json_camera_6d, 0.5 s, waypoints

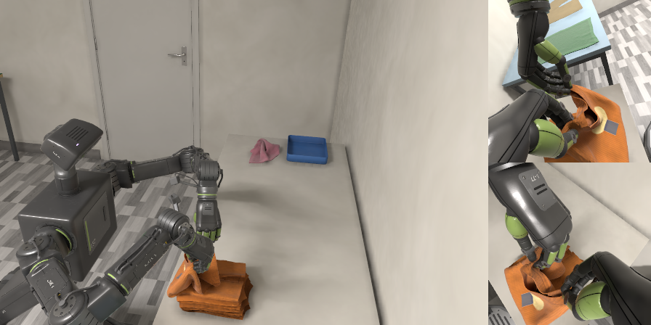R -150 283 1210, -34 67 65, 92 9 39, 0, tips 16 48 121, 21 56 124, 4 57 125, -12 53 121, -28 55 109. L -141 246 1290, -19 84 52, -21 -55 81, 0, tips 16 -45 122, 20 -58 125, 4 -55 124, -12 -52 121, -28 -54 110. Base. Camera 1827, 4 -88 -47
{"right": {"position": [-0.150, 0.283, 1.210], "rotation": [-0.207, -0.733, 0.648, 0.916, 0.088, 0.391], "gripper": 0.000, "thumb": [0.016, 0.048, 0.121], "index": [0.021, 0.056, 0.124], "middle": [0.004, 0.057, 0.125], "ring": [-0.012, 0.053, 0.121], "little": [-0.028, 0.055, 0.109]}, "left": {"position": [-0.141, 0.246, 1.290], "rotation": [-0.960, -0.046, -0.277, -0.207, -0.548, 0.811], "gripper": 0.000, "thumb": [0.016, -0.045, 0.122], "index": [0.020, -0.058, 0.125], "middle": [0.004, -0.055, 0.124], "ring": [-0.012, -0.052, 0.121], "little": [-0.028, -0.054, 0.110]}, "base": [0.000, 0.000, 0.000]}

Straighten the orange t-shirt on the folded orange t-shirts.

{"right": {"position": [-0.122, 0.291, 1.218], "rotation": [-0.076, -0.725, 0.684, 0.934, 0.188, 0.303], "gripper": 0.000, "thumb": [0.017, 0.057, 0.117], "index": [0.021, 0.048, 0.121], "middle": [0.004, 0.053, 0.123], "ring": [-0.012, 0.053, 0.121], "little": [-0.028, 0.055, 0.109]}, "left": {"position": [-0.117, 0.250, 1.304], "rotation": [-0.849, 0.044, -0.526, -0.449, -0.585, 0.676], "gripper": 0.000, "thumb": [0.017, -0.057, 0.117], "index": [0.020, -0.048, 0.121], "middle": [0.005, -0.052, 0.123], "ring": [-0.012, -0.053, 0.121], "little": [-0.028, -0.054, 0.110]}, "base": [0.000, 0.000, 0.000]}
